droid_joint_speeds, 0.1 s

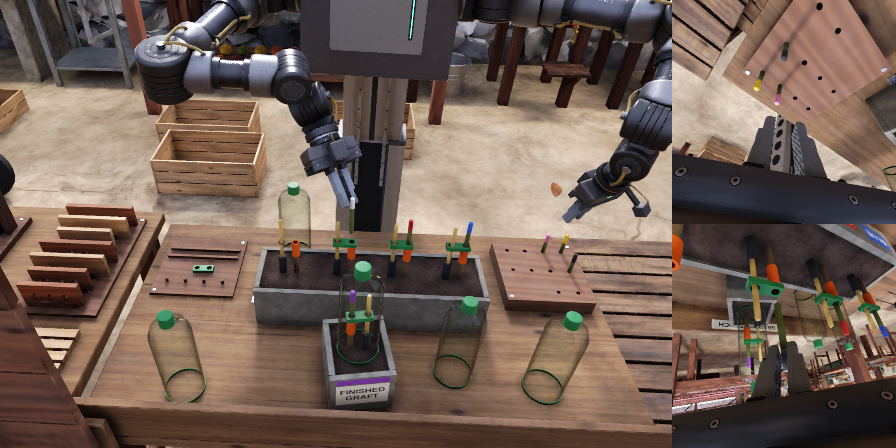R joints 79 23 -94 127 -60 -52 139, 486 -23 1074, 55 45 -70, -63 78 0, 9. L joints 97 68 -127 102 -68 16 -26, 343 481 975, -30 -20 -93, 55 -84 0, 21. Torso joints 880. Base. Camera 1316 35 1689, -77 -8 -63, -11 99 2

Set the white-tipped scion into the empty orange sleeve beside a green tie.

[-0.02, -0.09, -0.04, -0.09, -0.05, -0.09, 0.16, 0.93, -0.72, -0.03, 0.33, -0.78, 0.02, 0.26, -0.64, 0.81, 0.008, 0.000, 0.000, 0.00]
